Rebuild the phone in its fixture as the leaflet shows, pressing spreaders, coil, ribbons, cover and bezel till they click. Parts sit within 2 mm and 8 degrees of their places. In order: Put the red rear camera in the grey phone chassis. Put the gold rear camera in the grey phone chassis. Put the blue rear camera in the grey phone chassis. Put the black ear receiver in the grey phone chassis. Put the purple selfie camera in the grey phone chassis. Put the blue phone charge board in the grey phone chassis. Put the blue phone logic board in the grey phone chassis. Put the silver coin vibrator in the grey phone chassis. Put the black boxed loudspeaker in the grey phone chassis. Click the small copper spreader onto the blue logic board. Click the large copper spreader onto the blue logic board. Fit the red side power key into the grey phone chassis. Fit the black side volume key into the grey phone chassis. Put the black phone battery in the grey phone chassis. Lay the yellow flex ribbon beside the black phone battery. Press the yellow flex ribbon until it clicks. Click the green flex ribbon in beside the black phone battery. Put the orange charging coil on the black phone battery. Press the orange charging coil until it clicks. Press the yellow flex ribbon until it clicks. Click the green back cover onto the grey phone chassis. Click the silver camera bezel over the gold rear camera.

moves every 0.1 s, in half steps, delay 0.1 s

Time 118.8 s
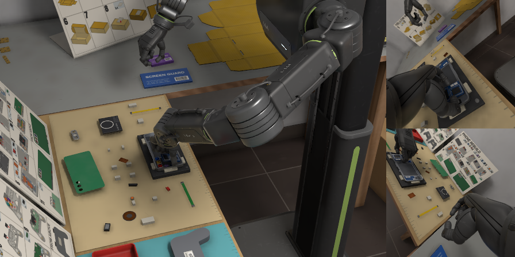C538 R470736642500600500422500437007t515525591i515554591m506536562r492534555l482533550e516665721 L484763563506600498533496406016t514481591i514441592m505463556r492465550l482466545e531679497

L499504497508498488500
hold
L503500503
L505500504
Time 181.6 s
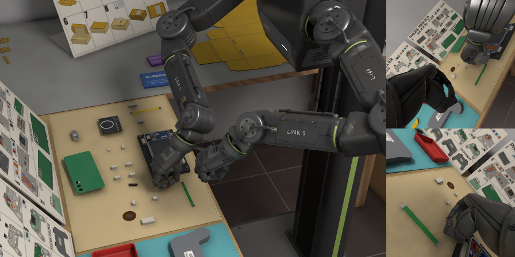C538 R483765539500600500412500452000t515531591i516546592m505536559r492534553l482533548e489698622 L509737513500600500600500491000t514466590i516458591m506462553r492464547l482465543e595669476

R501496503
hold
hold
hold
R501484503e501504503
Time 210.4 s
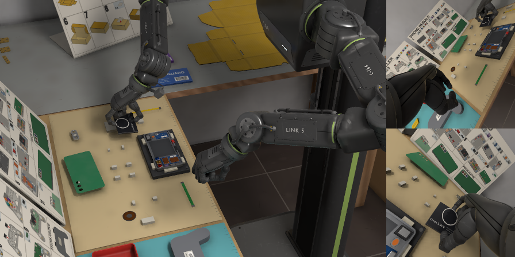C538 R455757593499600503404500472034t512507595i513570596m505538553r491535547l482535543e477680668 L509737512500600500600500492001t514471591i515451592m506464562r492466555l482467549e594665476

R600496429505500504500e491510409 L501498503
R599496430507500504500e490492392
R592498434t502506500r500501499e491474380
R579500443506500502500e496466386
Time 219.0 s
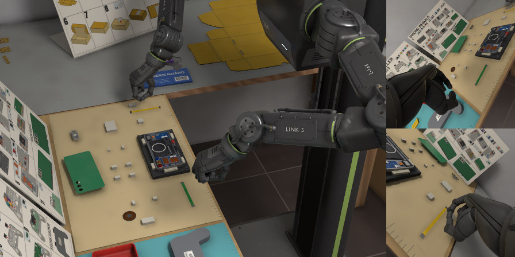C538 R462760631500600499411500454000t515534590i519541591m505538553r492536548l482535543e493673703 L509737513500600500600500492001t514471591i515451592m506464562r492466555l482467549e593665476

Rt500504498
hold
hold
R501490496500492500500i498497498m500499500r500499500
R502484494500484500500t501500500i498501499m500499504r499499501l501499502
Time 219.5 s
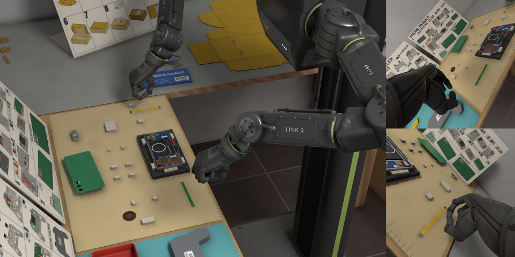C538 R461760631500600500411500453000t514534590i518541591m505538553r492536547l482535543e493673703 L509737513500600500600500492001t514471591i515451592m506464562r492466555l482467549e593665476

R502484492500472500500t501495500i497508500m500500506r500499504l501498505e509494511
R502490494500462500500t501494501i498509500m500499508r500499505l501498506e511498512
R502494494500456500500t500495501l500499504
R503496497500454500500l500500502
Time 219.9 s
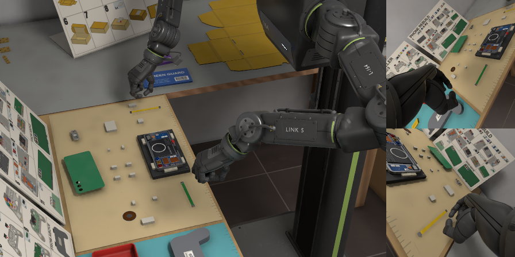C538 R462758630500600500422500438002t515529590i515550591m505536561r492535552l482533549e495671705 L509737512500600500600500492001t514471591i515451592m506464562r492466555l482467549e593665476

R504498495500452500500m500500501r500500502l500500501e499488502
R503498497500452500500
R502498494500452500500e488482490
R502498494498452499500r500500501
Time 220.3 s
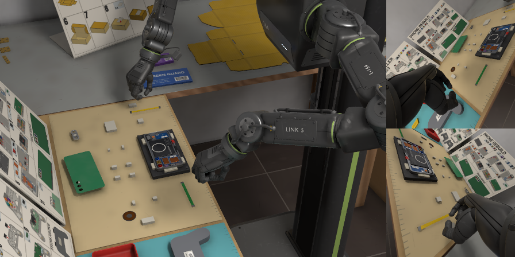C538 R462758629500600501442501419003t515527591i515551591m505536562r492535554l482533550e494669705 L509737512500600500600500492001t514471591i515451592m506464562r492466555l482467549e593665476

R502498492498452499500e470462470
R501498496500454500500r500499501e461448456 Le496500499
R501496496499458502500e460444448
R498496499501464503500
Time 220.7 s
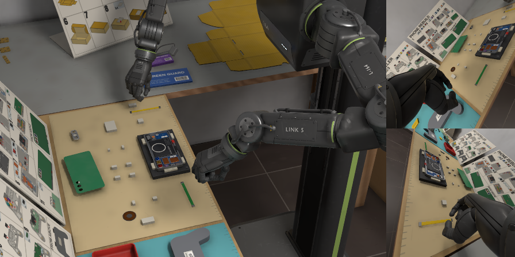C538 R462758628501600500466500406003t515527591i515551591m505536562r492534555l482533550e489662699 L509737513500600500600500492001t514471591i515451592m506464562r492466555l482467549e593665476

R496498499501466503500e497508497
R499498496500462500500e509538511
R504498495498456499500
R506496495498452499500
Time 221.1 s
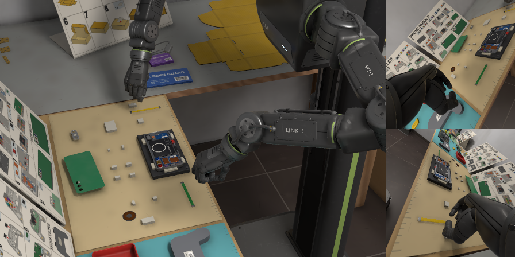C538 R462758628500600501486501401003t515527591i515551591m505536562r492534555l482533550e489664699 L509737512500600500600500492001t514471591i515451592m506464562r492466555l482467549e594665476

R505498497498452499500
R504500495498452499500
R502504494498454499500
R501514496498464499500
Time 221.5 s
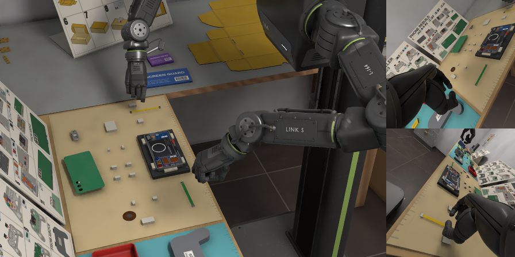C538 R462758627500600500513500401003t515527591i515551591m505536562r492534555l482533550e489670699 L509737512500600500600500492001t514471591i515451592m506464562r492466555l482467549e593665476

R501524498500476500500
R502520501
R502512501
R502504501499498502500
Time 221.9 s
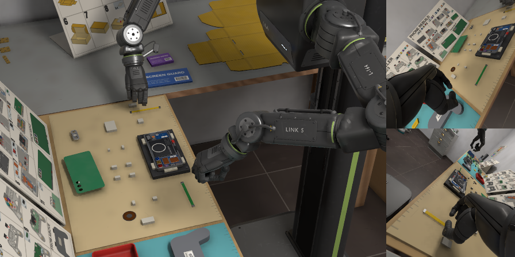C538 R462761627500600500523500403003t515527591i515551591m505536562r492534555l482533550e488674697 L509737512500600500600500492001t514471591i515451592m506464562r492466555l482467549e593665476

hold
hold
R502500501500500500500
R506508502
R511518504
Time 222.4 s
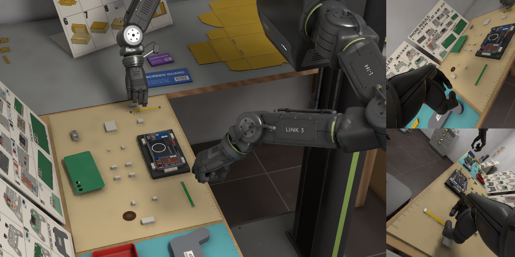C538 R462761627500600500524500403003t515527591i515551591m505536562r492534555l482533550e488674697 L509737512500600500600500492001t514471591i515451592m506464562r492466555l482467549e593665476

R515528505500502500500
R515532505
R510528503
R506522502
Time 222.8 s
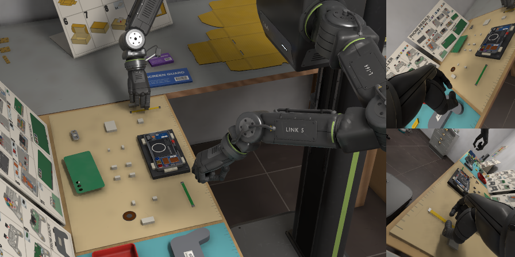C538 R464766627500600500523500403003t515527591i515551591m505536562r492534555l482533550e489677696 L509737513500600500600500492001t514471591i515451592m506464562r492466555l482467549e593665476

hold
R502506501
hold
hold
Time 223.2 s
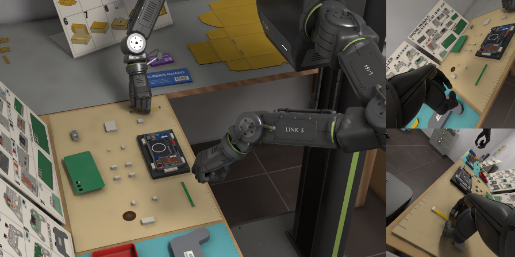C538 R464768627500600500523500403003t515527591i515551591m505536562r492534555l482533550e488678696 L509737512500600500600500492001t514471591i515451592m506464562r492466555l482467549e593665476

hold
Rt500505500i500495501
hold
Ri501495500
Rt500504500i501494499
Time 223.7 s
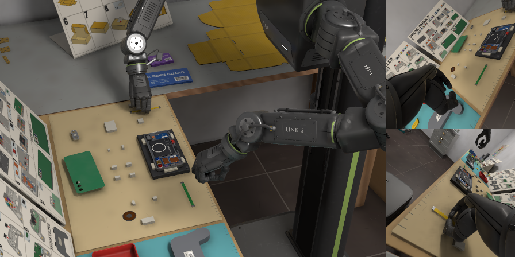C538 R464768627500600500523500403000t515531591i515547593m505536562r492534555l482533550e488678696 L509737512500600500600500492001t514471591i515451592m506464562r492466555l482467549e593665476

Rt500499499i500498499
Rt500501498i500497498m500500499r500500499l500500499
R502496501t500503498i500496498m500500498r500500498l500500498
R502488501m500500498r500500498
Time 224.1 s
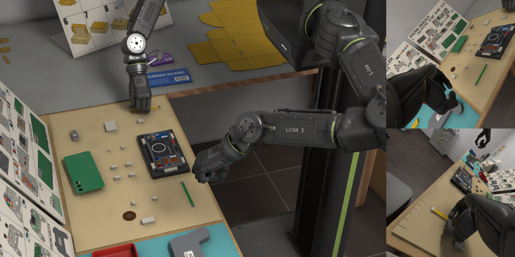C538 R464768627500600500523500403000t514530591i515546592m505536561r492534554l482533549e488678696 L509737512500600500600500492001t514471591i515451592m506464562r492466555l482467549e593665476

R502482501m500500498r500500498l500501498
R502480501
R502482501
hold
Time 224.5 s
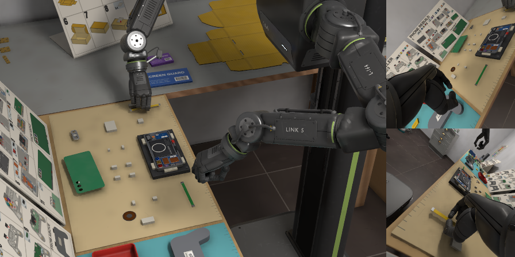C538 R464765627500600500523500403000t514531591i515546593m505536559r492534552l482534547e489676697 L509737512500600500600500492001t514471591i515451592m506464562r492466555l482467549e593665476

hold
hold
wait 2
R502490501
R503478499e501484504
